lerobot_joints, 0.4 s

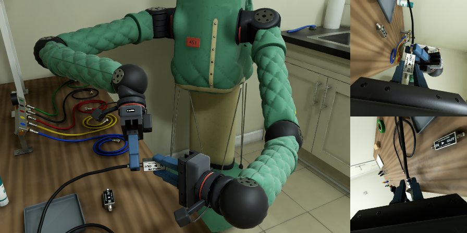R joints 87 26 -85 92 -128 57 138, 962 59 134, 67 33 -67, -59 -30 -75, 17. L joints 57 16 -23 58 -61 101 15, 945 112 131, -36 -93 -6, -6 -4 100, 24. Torso joints 552. Camera 1457 336 534, -84 -30 -45, -33 94 -1
{"right_j1.pos": 86.7, "right_j2.pos": 26.4, "right_j3.pos": -85.4, "right_j4.pos": 92.3, "right_j5.pos": -127.5, "right_j6.pos": 57.0, "right_j7.pos": 138.4, "right_grip.pos": 15, "left_j1.pos": 57.1, "left_j2.pos": 15.8, "left_j3.pos": -23.1, "left_j4.pos": 57.5, "left_j5.pos": -60.6, "left_j6.pos": 101.1, "left_j7.pos": 15.1, "left_grip.pos": 22, "t1.pos": 552.5}

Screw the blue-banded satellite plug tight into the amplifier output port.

{"right_j1.pos": 86.7, "right_j2.pos": 26.3, "right_j3.pos": -85.3, "right_j4.pos": 92.1, "right_j5.pos": -126.9, "right_j6.pos": 57.3, "right_j7.pos": 138.1, "right_grip.pos": 0, "left_j1.pos": 57.3, "left_j2.pos": 15.9, "left_j3.pos": -23.4, "left_j4.pos": 57.7, "left_j5.pos": -61.2, "left_j6.pos": 101.1, "left_j7.pos": 14.1, "left_grip.pos": 0, "t1.pos": 552.7}
